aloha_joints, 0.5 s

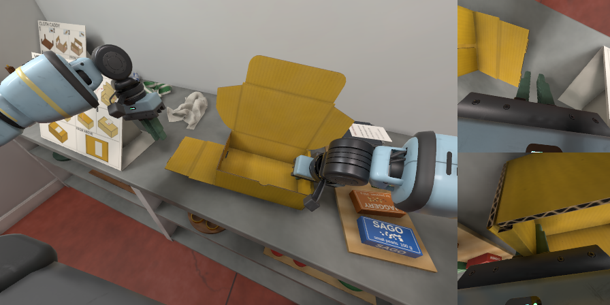R joints 128 32 -107 107 60 -62 86, 585 -101 803, 48 13 -87, -3 99 13, 9. L joints 113 58 -70 90 97 -93 35, 555 335 887, 2 -26 -97, -4 97 -26, 14. Torso joints 317. Base. Camera 220 22 1220, 68 19 -71, 27 -96 0
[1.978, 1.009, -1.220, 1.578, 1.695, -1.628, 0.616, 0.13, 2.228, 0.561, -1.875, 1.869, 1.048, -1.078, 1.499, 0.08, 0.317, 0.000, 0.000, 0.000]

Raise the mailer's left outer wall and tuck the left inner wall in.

[1.931, 0.964, -1.235, 1.615, 1.653, -1.569, 0.682, 0.13, 2.176, 0.653, -1.836, 1.900, 1.014, -0.948, 1.510, 0.00, 0.317, 0.000, 0.000, 0.000]
